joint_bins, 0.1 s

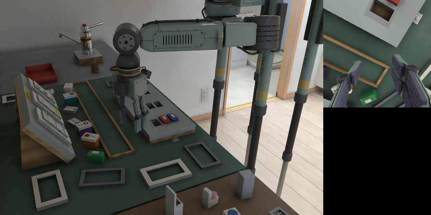R joints -77 102 89 100 -102 -89 -50, 684 228 81, -1 0 -100, -46 89 0, 55. Torso joints 616. Base. Camera 946 974 540, -38 -80 -47, -90 43 0

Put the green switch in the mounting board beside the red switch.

141 126 133 105 129 128 117 117 129 128 128 128
